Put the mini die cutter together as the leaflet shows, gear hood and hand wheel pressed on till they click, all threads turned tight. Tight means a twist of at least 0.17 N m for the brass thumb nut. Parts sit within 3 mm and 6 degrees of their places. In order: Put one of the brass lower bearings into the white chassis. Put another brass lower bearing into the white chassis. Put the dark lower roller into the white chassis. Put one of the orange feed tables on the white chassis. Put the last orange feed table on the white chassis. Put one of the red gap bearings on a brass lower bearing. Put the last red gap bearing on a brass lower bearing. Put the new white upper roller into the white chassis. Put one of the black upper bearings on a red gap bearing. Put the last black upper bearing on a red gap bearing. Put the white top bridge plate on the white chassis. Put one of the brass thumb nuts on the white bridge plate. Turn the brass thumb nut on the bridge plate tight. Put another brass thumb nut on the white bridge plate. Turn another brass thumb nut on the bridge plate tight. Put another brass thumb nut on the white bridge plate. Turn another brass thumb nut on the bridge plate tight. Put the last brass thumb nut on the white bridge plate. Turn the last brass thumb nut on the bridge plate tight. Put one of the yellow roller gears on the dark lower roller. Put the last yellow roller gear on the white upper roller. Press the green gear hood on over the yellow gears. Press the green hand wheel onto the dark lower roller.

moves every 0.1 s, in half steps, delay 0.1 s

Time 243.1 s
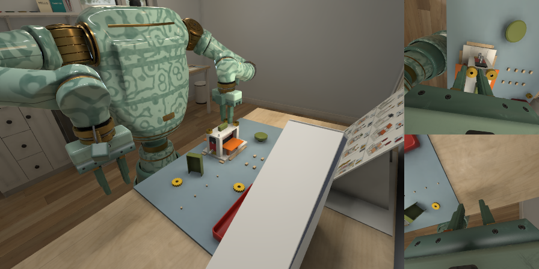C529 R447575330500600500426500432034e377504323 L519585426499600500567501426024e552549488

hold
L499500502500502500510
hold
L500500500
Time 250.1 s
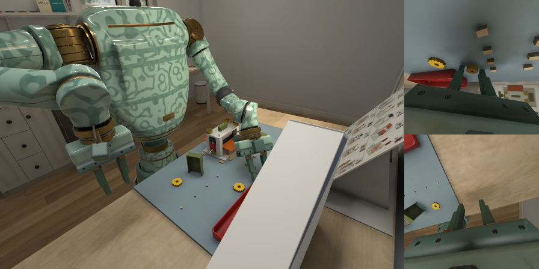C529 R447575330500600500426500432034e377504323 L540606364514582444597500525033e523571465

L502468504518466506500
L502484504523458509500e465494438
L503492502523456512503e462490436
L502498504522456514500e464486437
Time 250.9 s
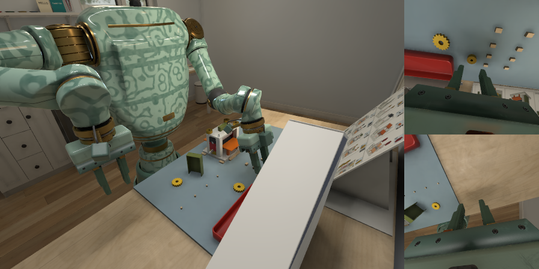C529 R447575330499600500426500432034e377504323 L541599365521595478571500570036e513566445

L496494502515456520500e489466453
L493496503514456522500e507466463
L494498501512458521500e519466474
L497510500507466517500e522476486
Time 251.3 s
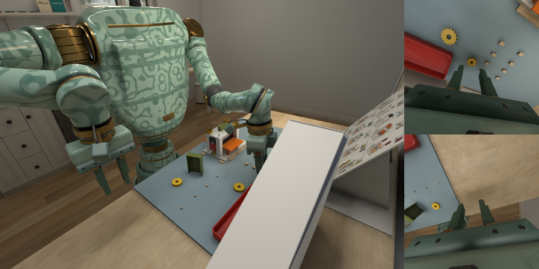C529 R447575330500600500426500432034e377504323 L540598366510599495545500589036e511559435

L499518502503476512500e516484494
L499516502503488507500e507494500
Le503498500
hold
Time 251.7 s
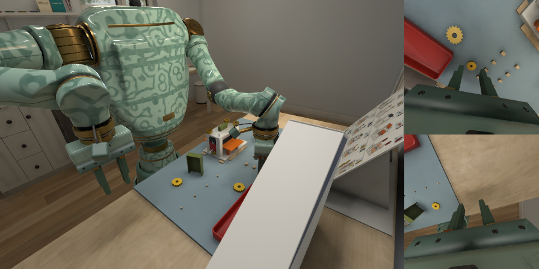C529 R447575330500600500426500432034e377504323 L539601366500600500528500596036e514556433

L500498500498500499500
hold
L500500503
hold
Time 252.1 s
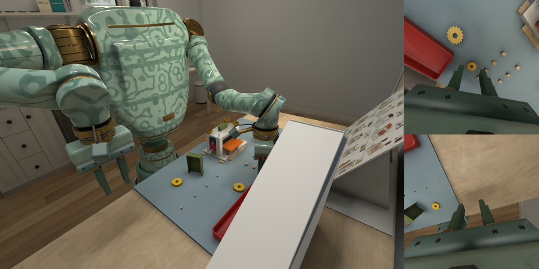C529 R447575330500600500426500432034e377504323 L539601366501600500528500596036e514556433

L499502502
L500516500
L499530502502500501500
L500534500
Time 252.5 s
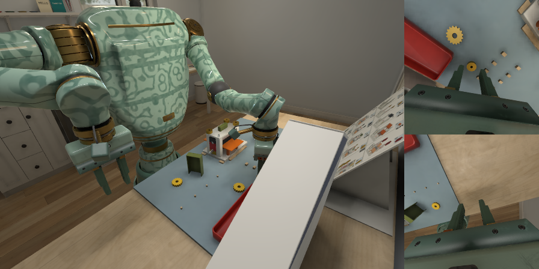C529 R447575330500600500426500432034e377504323 L539603366501600500528500596036e514556433

L500530500
L500518500
L499506502
hold
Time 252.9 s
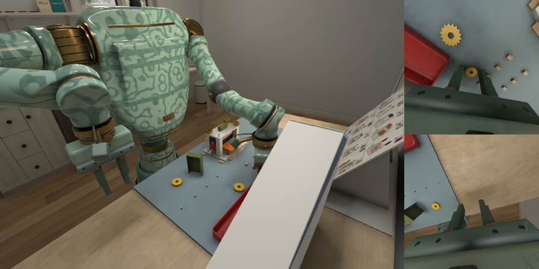C529 R447575330500600500426500432034e377504323 L539609366500600501528499596036e515556433

hold
hold
L500498500500500500464
hold
hold
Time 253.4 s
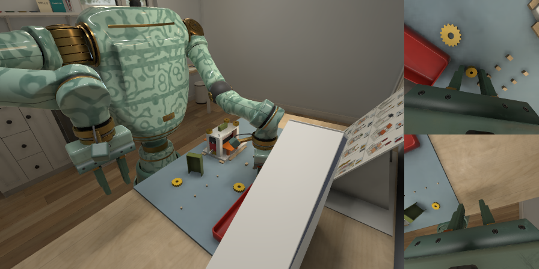C529 R447575330500600500426500432034e377504323 L539609366500600501528499596023e515556434

hold
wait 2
Le508498506
Le525494510
Le538488515
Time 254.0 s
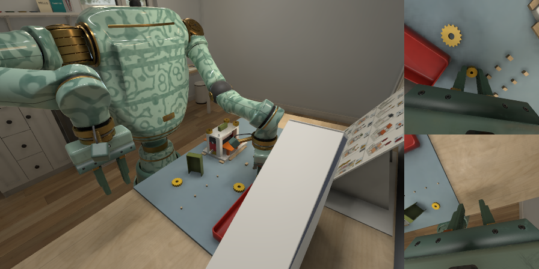C529 R447575329500600500426500432034e377504323 L539609365500600500528499596023e516556434

L502500501499500502500e542484513
Le542480513
Le542478510
Le541474508
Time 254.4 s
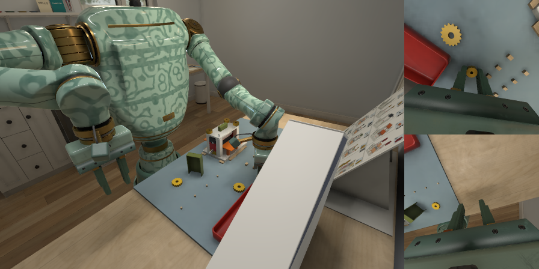C529 R447575330500600500426500432034e377504323 L539609366500600500528500596023e524553436

Le538470505
L500482503500498500500e533472506
L498458506500496500500
L483440517500478500500
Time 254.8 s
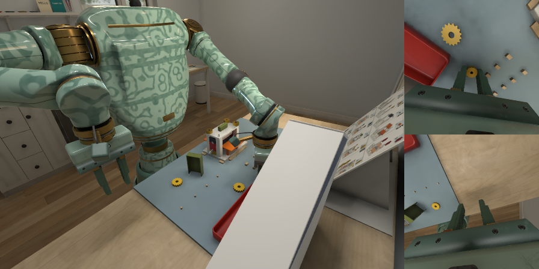C529 R447575329500600500426500432034e377504323 L539607366500600500527500596023e532547438

L467436536500450500500
L454438551500428500500
L446442558499416502500
L444446561500412503500
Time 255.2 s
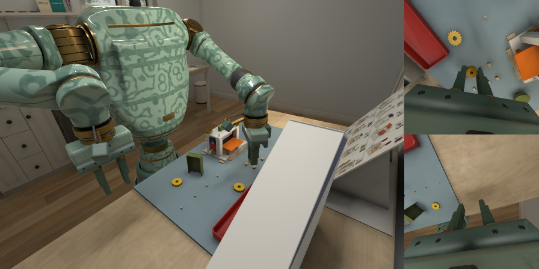C529 R447575330500600500426500432034e377504323 L532594374501600499489501599023e537548444

L443446562502412501500
L443446562502412501500
L442446560500412503500
L444448558500414503500
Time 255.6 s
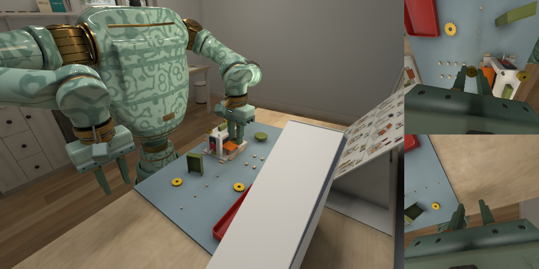C529 R447575330500600500426500432034e377504323 L520583387500600500433501574023e547543452

L446448558500416503500
L455470549500430503500
L469500532500452503500
L484514516500474500500
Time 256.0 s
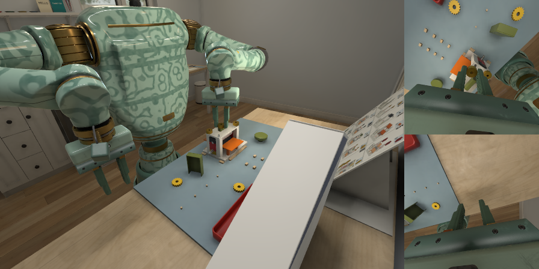C529 R447575330500600500426500432034e377504323 L510575398499600500404499530023e554530455

L494508505500490500500
hold
hold
L497512500e493518503
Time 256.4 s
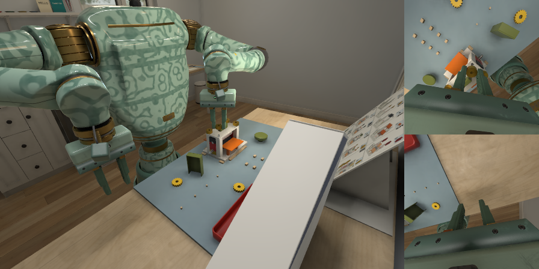C529 R447575330500600500426500432034e377504323 L509577399499600500403499522023e554531455

L496524499
L497528500
L497522500502500501500
L499516502
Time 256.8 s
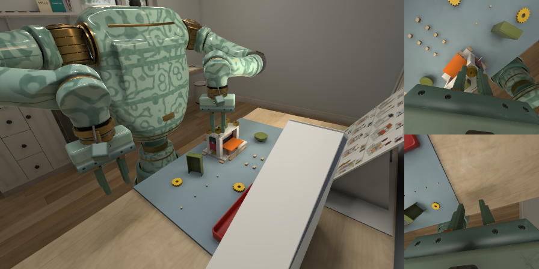C529 R447575330500600500426500432034e377504323 L509581399499600500403499522023e553535456

L499512502
L499510502
L499510502500500500500
hold
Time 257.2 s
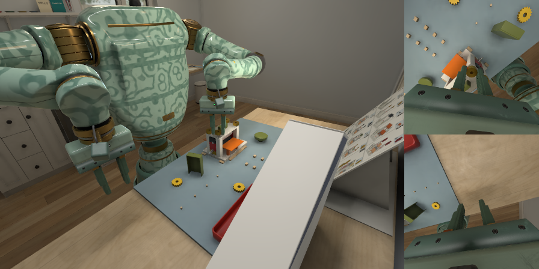C529 R447575330500600500426500432034e377504323 L509582399499600500403499522023e552536456

hold
L502504501
L502498501
L503496500
L502496501
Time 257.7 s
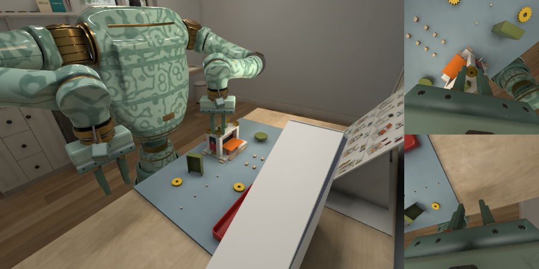C529 R447575329500600500426500432034e377504323 L509582399499600501403499522023e553536456

L499500502
L499506502
L500508500
L500508500
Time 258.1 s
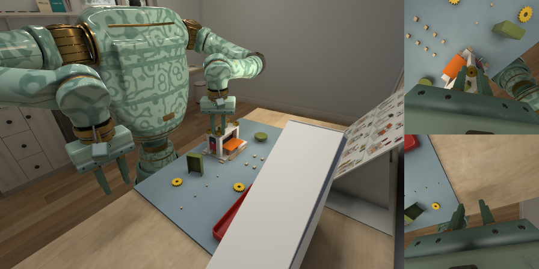C529 R447575330500600500426500432034e377504323 L509583399499600501403498522023e553536456

hold
hold
L500502500500546500500e493516503
L500502500500592500500
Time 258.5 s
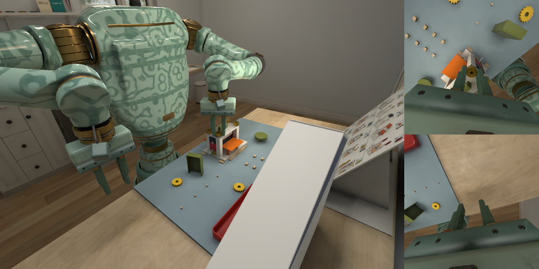C529 R447575330500600500426500432034e377504323 L509584399499600501403498525023e552536456

L499502502500612500500e485530504
L499502502500614500500
L499502502500614500500e485532504
L499502502500614500500
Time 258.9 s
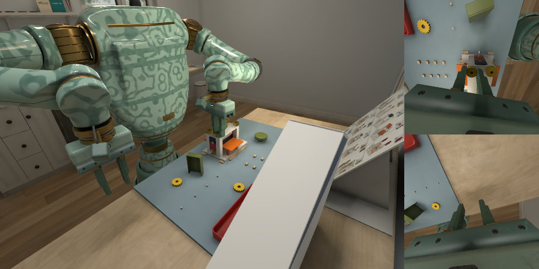C529 R447575329500600500426500432034e377504323 L509584399499600501449499586023e550541457

L497502500500614500500e480534503
L497502500500616500500
L499502502500616500500e489518505
L499502502502614501500e498504503
